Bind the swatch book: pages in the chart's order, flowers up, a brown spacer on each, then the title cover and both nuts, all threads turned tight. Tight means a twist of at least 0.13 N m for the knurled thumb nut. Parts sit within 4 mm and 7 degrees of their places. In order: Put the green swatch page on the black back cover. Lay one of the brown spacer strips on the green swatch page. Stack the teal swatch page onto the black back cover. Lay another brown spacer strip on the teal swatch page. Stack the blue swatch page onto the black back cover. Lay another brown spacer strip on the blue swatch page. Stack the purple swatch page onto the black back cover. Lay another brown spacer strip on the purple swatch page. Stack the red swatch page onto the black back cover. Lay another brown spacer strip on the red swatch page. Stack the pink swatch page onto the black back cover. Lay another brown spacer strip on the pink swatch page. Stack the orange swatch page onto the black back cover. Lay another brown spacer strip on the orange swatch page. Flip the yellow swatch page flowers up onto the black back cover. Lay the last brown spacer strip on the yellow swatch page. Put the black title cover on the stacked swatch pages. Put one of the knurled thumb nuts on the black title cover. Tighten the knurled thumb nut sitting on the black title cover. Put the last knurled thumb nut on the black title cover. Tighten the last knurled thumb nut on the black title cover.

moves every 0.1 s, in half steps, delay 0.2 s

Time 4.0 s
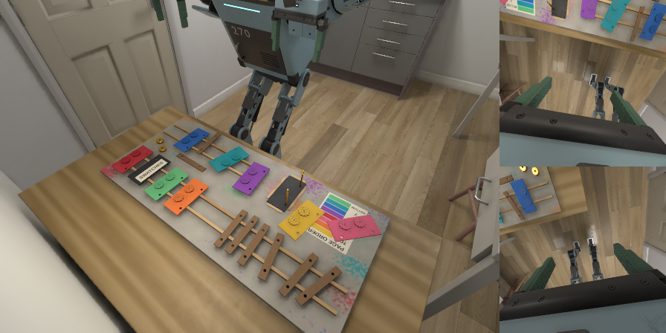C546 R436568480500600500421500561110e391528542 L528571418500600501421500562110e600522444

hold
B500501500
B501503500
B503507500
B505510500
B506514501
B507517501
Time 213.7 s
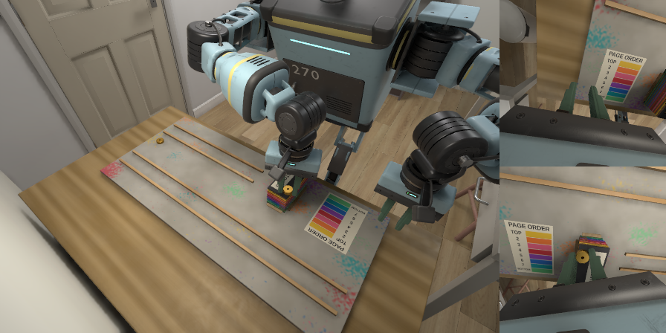C546 R522622348499600500412499547023e473559408 L570618324499600500422500562024e648565334

R500502500497616500500
R500502500497614500500
R500502500498614501500
R500502500498614501500
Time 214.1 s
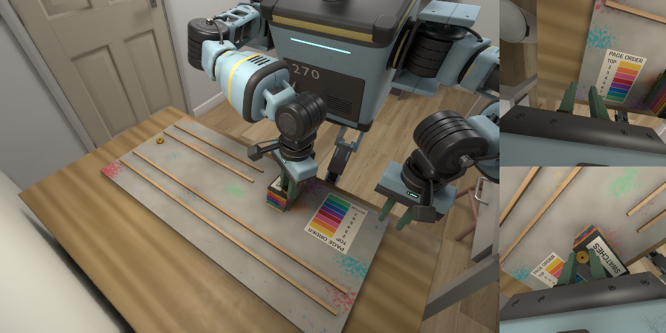C546 R522622348499600500468500595023e473559408 L570619324499600500421500562024e648565334

R500502500498614501500e501486502
R500502500497614500500
R500502500497614500500
R500502500498614501500
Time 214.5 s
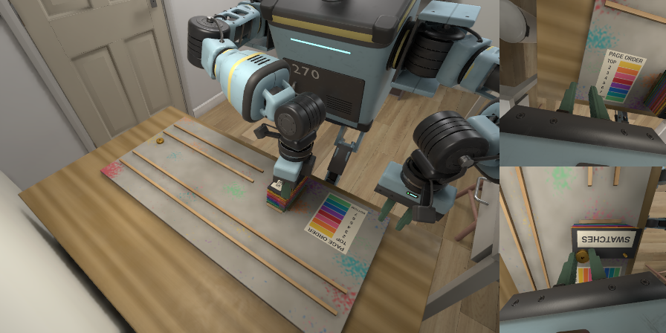C546 R522623348500600501560500580023e474556408 L570619324499600500422500562024e648565334

R500502500498614501500
R501502502498614501500
R501502502498618501500e506480501
R501502502498620501500
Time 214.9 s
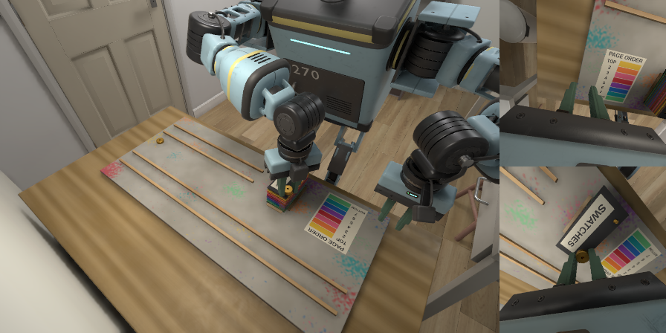C546 R522623348500600500600500508023e474555408 L570619323499600500422500562024e648565334

R501502502498620501500
R501500502498620501500
R503500500498618501500
R502500499498618501500
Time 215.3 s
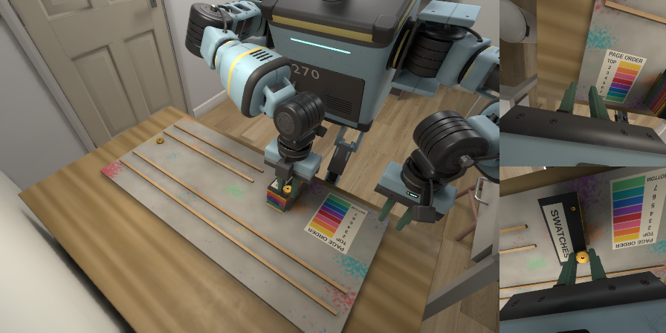C546 R521623348500600499568500427023e475551408 L570619323499600500421500562024e648565334

R500500500499620498500
R500500500497620500500
R500500500497620500500e513474500
R502500499497590500500
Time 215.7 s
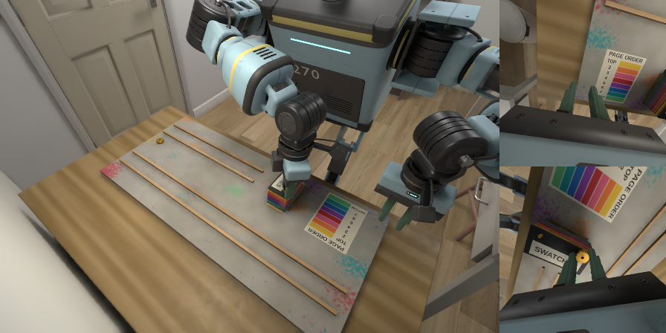C546 R522623348499600500486500401023e477548408 L570619324499600500422500562024e648565334

R500500497498540501500
hold
hold
R499500498497450500516
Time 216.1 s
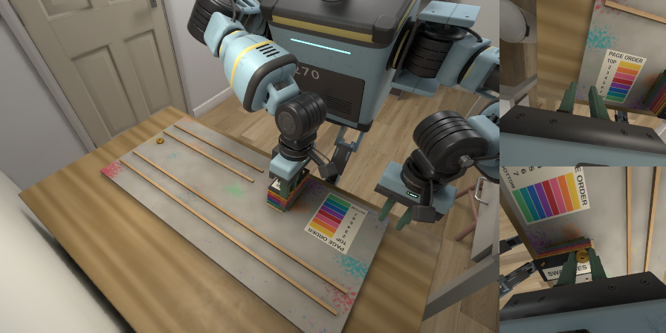C546 R522623348499600500439499421023e479545408 L570619324499600500422500562024e648565334

R499498498500400500500
R500500500500382500500
R500502500500382500500
R500500500501380502500
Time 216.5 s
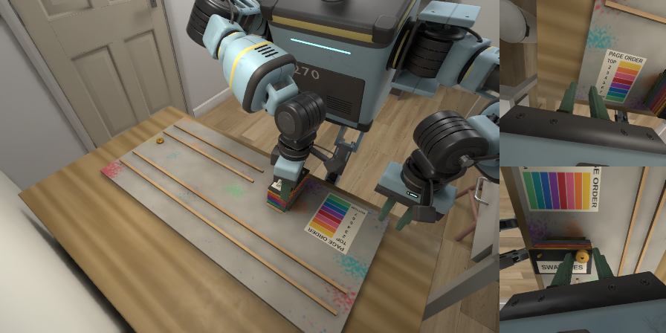C546 R522623348499600500482500402039e477548408 L570619323499600500422500562024e648565334

R500500500501380502500
R500500500500380500500
R498500501502380499500
R500500500503380500500
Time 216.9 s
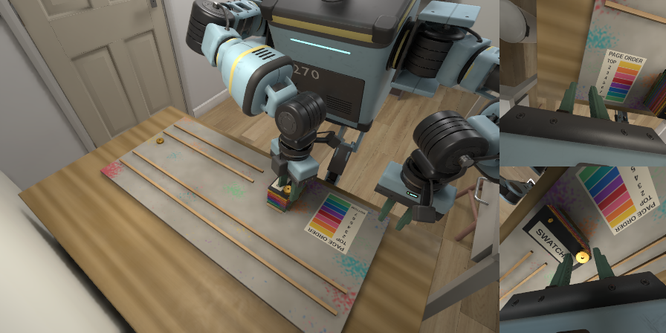C546 R522623348499600499565500424039e475552408 L570619323499600500422500562024e648565334

R500502500501382502500
R503502500500382500500
R500500500502384499500
R498500501503386500500
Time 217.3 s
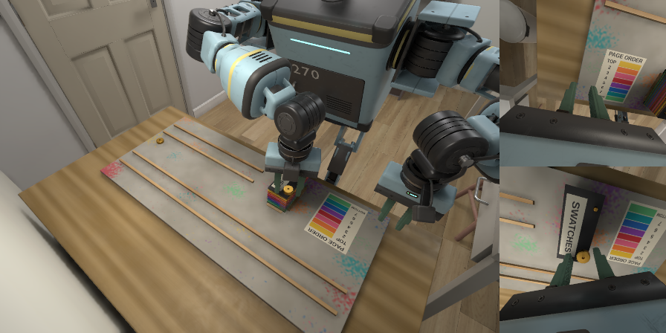C546 R522623348499600499600501504039e474555408 L570619323499600500421500562024e648565334

R500500500501386502500e502504499
R500500500500386500500
R500500500502386499500
R498502501503386500500
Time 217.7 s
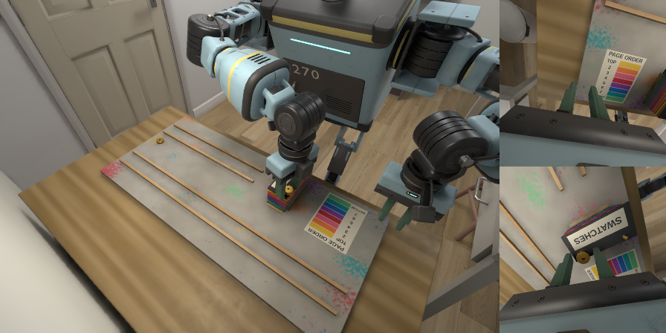C546 R522623348499600500562501578039e474557408 L570619323499600500422500562024e648565334

R500500500501386502500
R500500500500386500500
R500500500502386499500
R500500500503386500500
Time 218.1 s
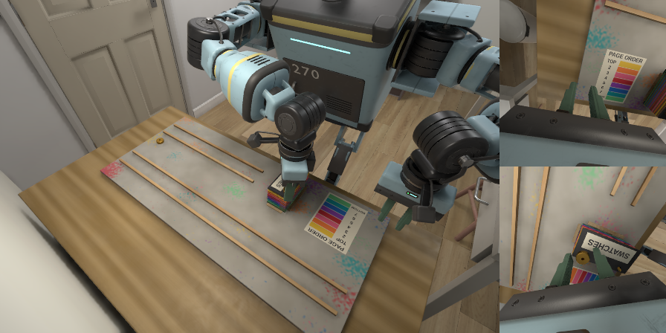C546 R522623348499600500482500598039e473559408 L570619323499600500422500562024e648565334

R500500500503386500500
R500500500503386500500
R500500500500386500500
R500500500500422500478
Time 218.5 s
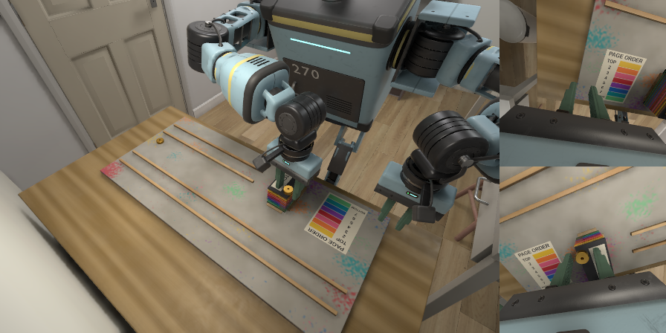C546 R522623348499600500420499560039e473560408 L570619323499600500422500562024e648565334

R500502500500510500500e503494498
R500502500500582500500e503488500
R499502498498610501500
R499502498498616501500
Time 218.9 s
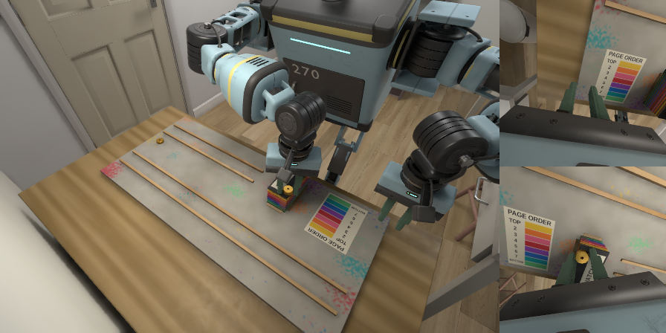C546 R522623348499600500404499528023e473560408 L570619324499600500422500562024e648565334

R500502500497614500500
R500502500497614500500
R500502500498614501500
R500502500498614501500
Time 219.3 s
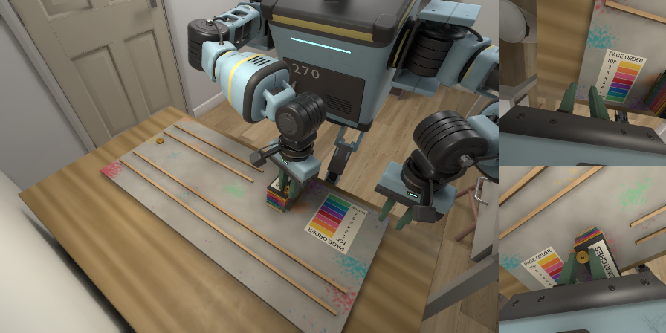C546 R522623348499600500448499586023e473559408 L570619324499600500421500562024e648565334

R500502500497614500500e500488500
R500502500497614500500
R500502500497614500500
R500502500498614501500
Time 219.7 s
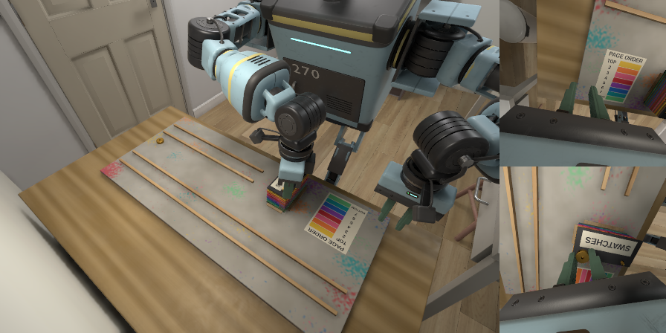C546 R522623348499600500541500591023e474557408 L570619324499600500422500562024e648565334

R500502500498614501500
R500500500500496500500
R502500499500448500504
R500500500500470500500
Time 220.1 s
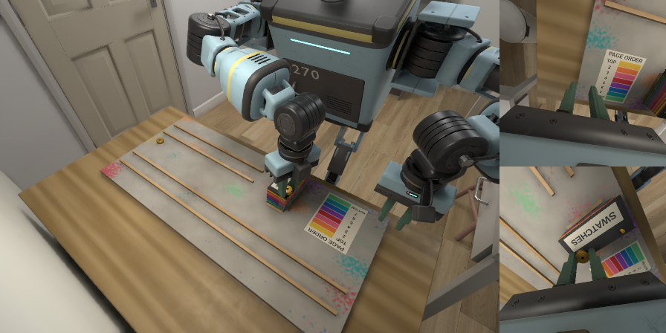C546 R522623348500600500592500540023e474556408 L570619324499600500422500562024e648565334

R500500500500496500504
hold
R500500500500500500500
R500498500500526500500
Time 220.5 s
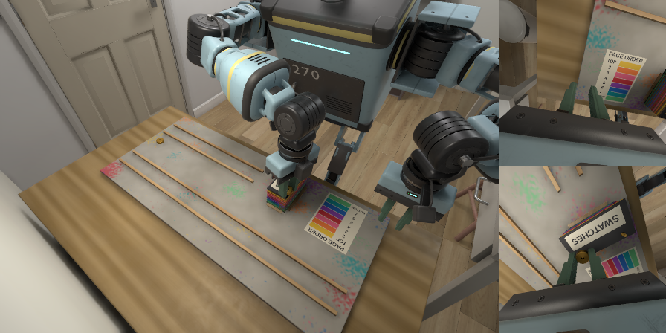C546 R522623348500600500580500560023e474557408 L570619324499600500422500562024e648565334

R500498500500560500500
R500496497500582500500
R500496497497586500500
R500498500497562500500
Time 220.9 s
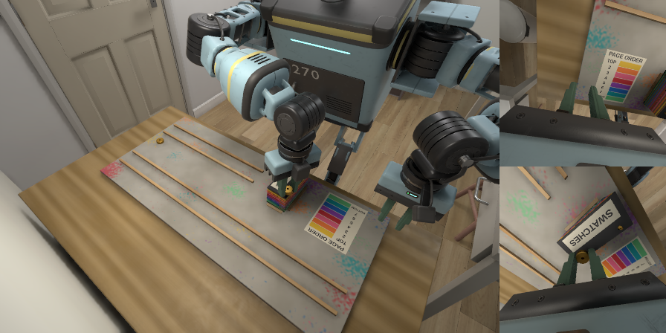C546 R522623348500600500596500527023e474556408 L570619324499600500422500562024e648565334

R500498500500528500500
hold
hold
hold
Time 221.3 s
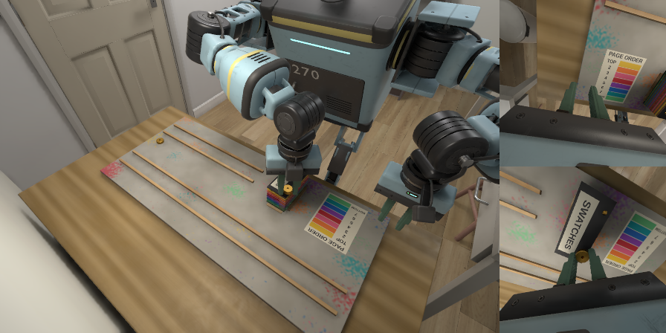C546 R522622348500600500600500500023e474555408 L570619323499600500422500562024e648565334

R500498500500502500516
hold
hold
hold
